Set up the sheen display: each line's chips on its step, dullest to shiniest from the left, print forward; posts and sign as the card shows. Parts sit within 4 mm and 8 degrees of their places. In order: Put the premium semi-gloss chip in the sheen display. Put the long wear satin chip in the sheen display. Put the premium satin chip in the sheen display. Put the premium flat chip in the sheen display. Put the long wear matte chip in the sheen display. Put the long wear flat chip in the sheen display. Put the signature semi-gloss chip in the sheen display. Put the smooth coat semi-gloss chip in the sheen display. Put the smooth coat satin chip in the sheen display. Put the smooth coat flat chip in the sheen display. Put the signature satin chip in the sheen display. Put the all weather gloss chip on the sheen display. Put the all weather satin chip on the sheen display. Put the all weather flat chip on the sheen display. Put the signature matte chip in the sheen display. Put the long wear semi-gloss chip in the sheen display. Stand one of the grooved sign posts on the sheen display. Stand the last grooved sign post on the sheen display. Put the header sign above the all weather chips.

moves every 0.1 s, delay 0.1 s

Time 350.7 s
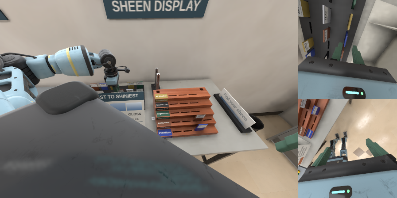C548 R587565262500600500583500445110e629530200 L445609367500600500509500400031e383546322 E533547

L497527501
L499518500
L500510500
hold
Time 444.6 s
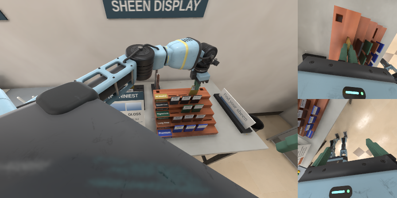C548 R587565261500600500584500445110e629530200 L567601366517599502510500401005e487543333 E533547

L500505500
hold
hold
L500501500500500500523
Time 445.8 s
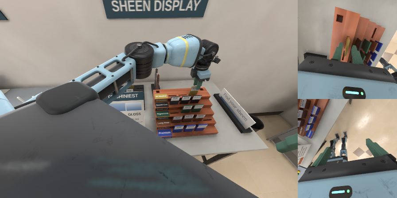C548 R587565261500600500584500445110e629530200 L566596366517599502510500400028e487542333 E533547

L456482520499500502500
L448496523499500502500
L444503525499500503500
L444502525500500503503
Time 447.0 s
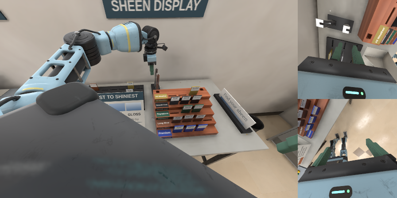C548 R587564261500600500584500445110e629530200 L500591394507600501510500400031e436537346 E533547

L445507525500500503500
L445512525500500503500
L449520523500501503500
L453529521500501502503
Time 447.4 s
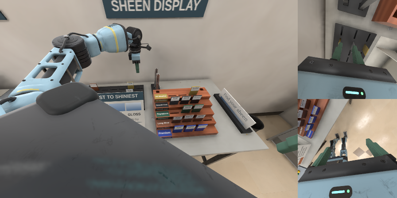C548 R587564261500600500584500445110e629530200 L475594405503600500510500400031e426539345 E533547

L462537517500500502500e495513499
L473541512
L485539507
L493535503
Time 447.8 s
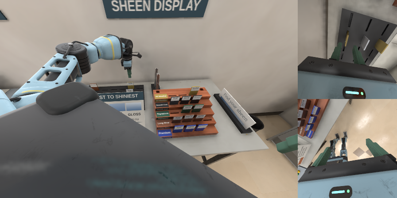C548 R587564261500600500584500445110e629530200 L459609413500600500509500400034e424545345 E533547

L498525501
L500516500
L500508500
hold
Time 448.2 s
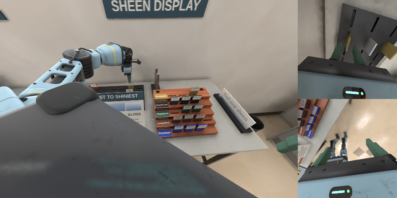C548 R587564261500600500584500445110e629530200 L457622413500600500509500400034e425551345 E533547

hold
L500510499
L500519498
L500520499
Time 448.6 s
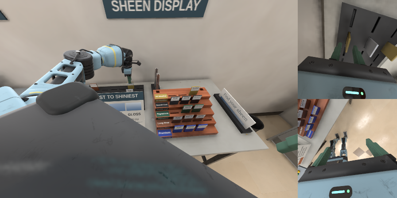C548 R587564261500600500584500445110e629530200 L457625413500600500509500400034e425552345 E533547

L500514500
L500509500
L500505499500500501466
hold
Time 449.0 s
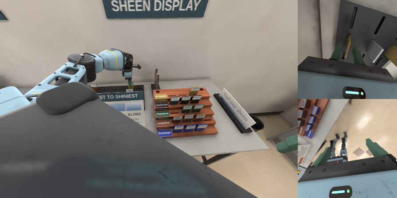C548 R587564261500600500584500445110e629530200 L456630413500600500509500400034e426555345 E533547

hold
hold
hold
hold
L500498501
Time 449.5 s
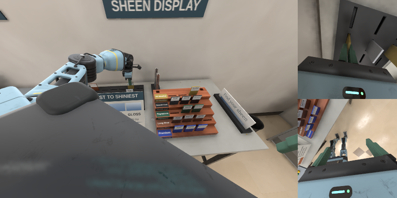C548 R587564261500600500584500445110e629530200 L457631413499600500509500400005e427555345 E533547

L500487501
L503475498
L516467491
L532465483
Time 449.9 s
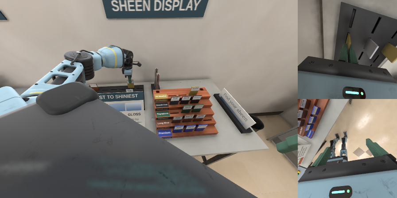C548 R587564261500600500584500445110e629530200 L458623412499600500509500400005e425553345 E533547

L544469476499500500500
L551475472
L553479471e516486503
L552479472e520485503
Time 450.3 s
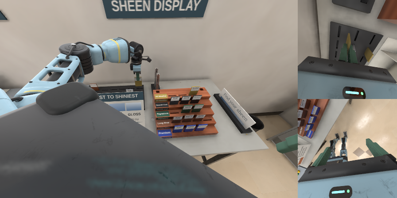C548 R587564261500600500584500445110e629530200 L478610402499600500509500400005e426546345 E533547

L552478472e524487502
L553478471
L553478471500499500500
L553480471
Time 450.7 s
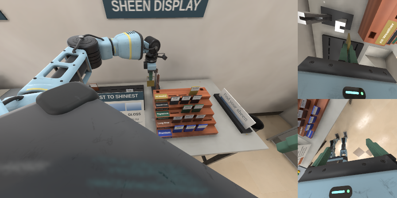C548 R587564261500600500584500445110e629530200 L501601390499600500510500400005e436540346 E533547

L553478472
L552478473
L553479472
L552480472
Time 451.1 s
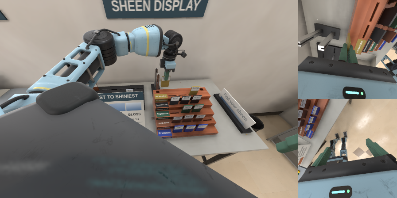C548 R587564261500600500584500445110e629530200 L524591377499600500510500401005e453536345 E533547

L551484472
L547492475
L535508481
L522521488
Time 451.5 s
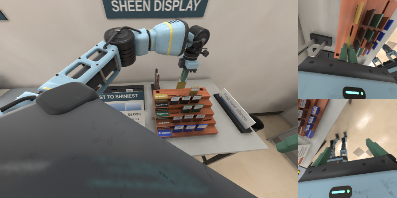C548 R587564261500600500584500445110e629530200 L545586366499600499510500401005e472533340 E533547

L510522495e509507497
L503516499
L500508500
hold
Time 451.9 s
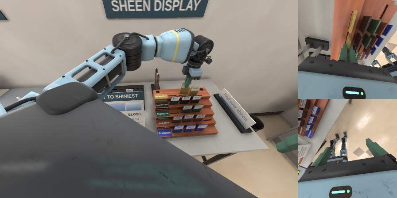C548 R587564261500600500584500445110e629530200 L549594363499600499510500401005e478536338 E533547

hold
hold
L500501501
L500503501
L500505501
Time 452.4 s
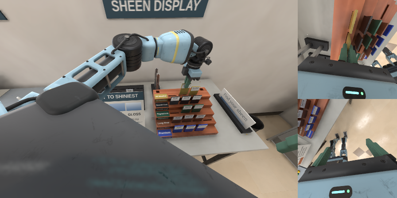C548 R587564261500600500584500445110e629530200 L549595364499600500510500401005e477537338 E533547

L500505501
L500505501
L500505500
L500505499
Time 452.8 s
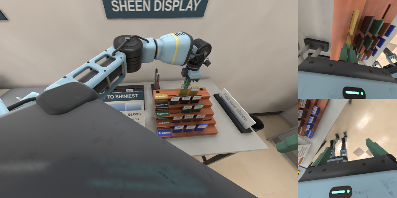C548 R587564261500600500584500445110e629530200 L549597364499600500510500401005e478538338 E533547

L500505500
L500506500
L500506500
L500505500
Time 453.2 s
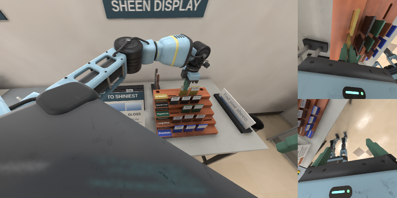C548 R587564261500600500584500445110e629530200 L549600364499600499510500401005e478539338 E533547

L500504500
L500504500
hold
L500501500
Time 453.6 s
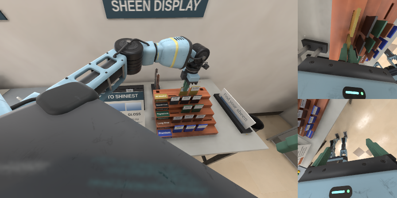C548 R587564261500600500584500445110e629530200 L549602364499600499510500401005e478540338 E533547

hold
hold
L500501500500500500523
hold
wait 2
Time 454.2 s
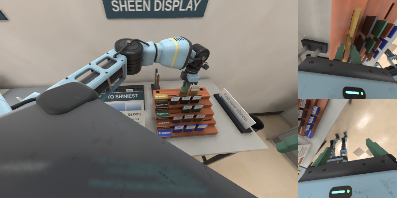C548 R587565261500600500584500445110e629530200 L549602364499600500510500401028e478541338 E533547

L500495500
L500485500
L495476501
L481475501
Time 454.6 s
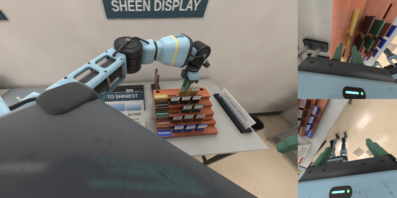C548 R587564261500600500584500445110e629530200 L549598364499600500510500401028e478539338 E533547

L465482502
L451498503
L444512503500501500503
L441519502
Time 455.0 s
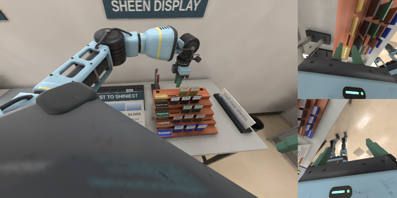C548 R587564261500600500584500445110e629530200 L536592365499600500510500401028e462534343 E533547

L441519502499500500500
L441518502
L442518503
L443518503e447506493
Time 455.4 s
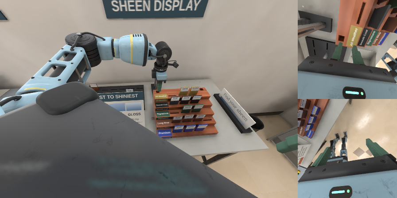C548 R587564261500600500584500445110e629530200 L507601366499600500510500400031e436538346 E533547

L441518502e447506489
L442517502500501500500e449508486
L443518503e451509482
L447517503499500500500e457509481
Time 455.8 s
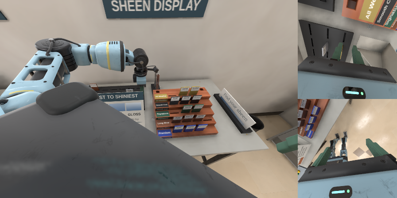C548 R587564261500600500584500445110e629530200 L481609367499600501509501400031e413541341 E533547

L453516503e463507481
L463521501
L476519501500500500500
L488517500
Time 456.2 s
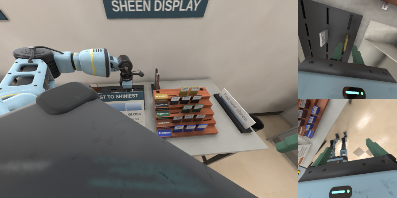C548 R587565261500600500583500445110e629530200 L463617368500600500509500400031e398545334 E533547

L496514500
hold
hold
hold
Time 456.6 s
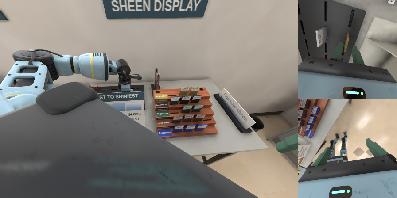C548 R587565261500600500583500445110e629530200 L461622368500600500509500400031e396546333 E533547

L499510501
L498519502
L498520502
L499515501
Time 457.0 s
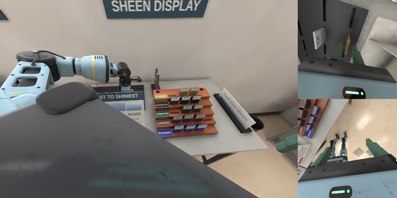C548 R587565261500600500584500445110e629530200 L460627369500600500509500400031e397548334 E533547

L500509500
L500504500500500499469
L500502500
hold
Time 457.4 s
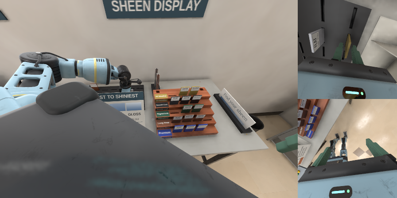C548 R587565261500600500584500445110e629530200 L460631369500600500509500400020e397549334 E533547

hold
hold
hold
L501498500
L501486500
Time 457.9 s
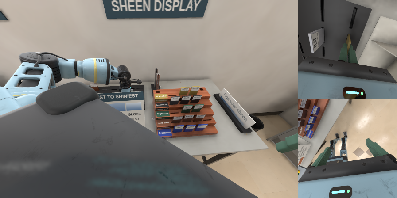C548 R587565261500600500584500445110e629530200 L460631369500600500509500400005e397549334 E533547

L501472500
L505456500
L511446499e500483500
L523443498500500501500
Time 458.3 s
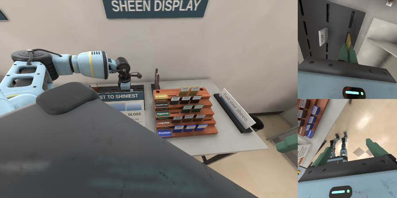C548 R587565261500600500584500445110e629530200 L462616369501600500509500400005e395546333 E533547

L535448497
L546458497
L555469496
L561480495e552484519
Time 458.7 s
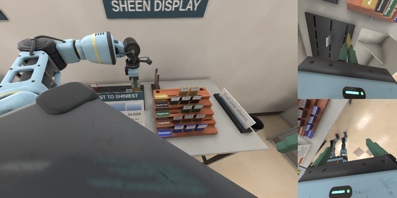C548 R587564261500600500584500445110e629530200 L478595367500600500509500400005e405539338 E533547

L563488494501499500500e556487516
L565493494e559491512
L564495494e559494507
L562497494e558496503
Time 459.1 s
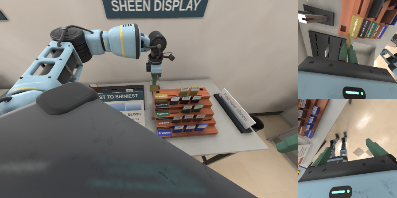C548 R587564261500600500584500445110e629530200 L506590365499600500510500400005e429533345 E533547

L558499495e556499499
L548503496e547502497
L536507497
L519514499
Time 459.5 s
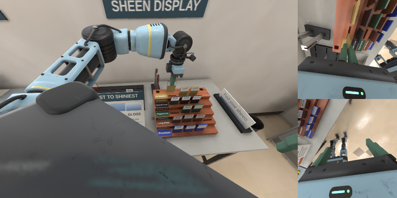C548 R587565261500600500584500445110e628530200 L529590363500600500510500400005e453532345 E533547

L507513500
L500509500
hold
L500500501
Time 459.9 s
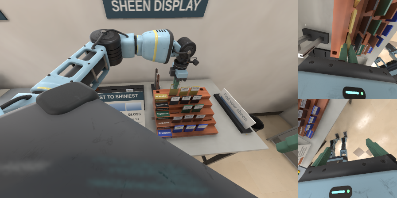C548 R587564261500600500584500445110e629530200 L533595362500600500510500400005e459535344 E533547

hold
L500500500
hold
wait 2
L499499500
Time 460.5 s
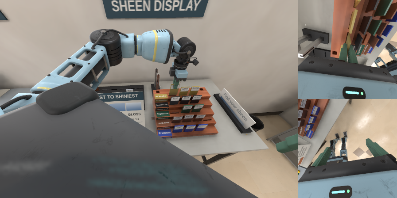C548 R587565261500600500584500445110e629530200 L533595362500600500510500400005e458535344 E533547

hold
hold
hold
L501502500
L501504500
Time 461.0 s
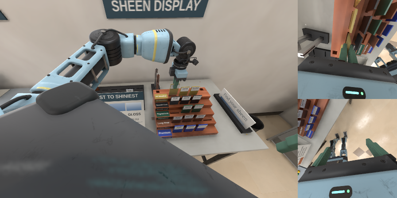C548 R587565261500600500584500445110e629530200 L533595363500600500510500400005e458535344 E533547

L501505501
L500505501
L500505500
L500506500
